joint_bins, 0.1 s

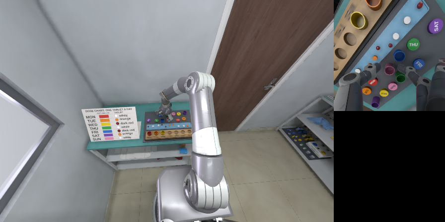R joints 7 55 23 90 -42 48 -21, 653 94 80, -1 0 -100, 80 60 -1, 45, tips 0 -35 176, 30 123 158, 0 33 178, -30 124 157. Torso joints 875. Base. Camera 18 149 921, 65 -6 -76, -10 -100 0

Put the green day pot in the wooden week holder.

128 135 129 113 126 137 114 75 128 128 128 128 128 128 128 128 128 128 128 128 128 128 128 128
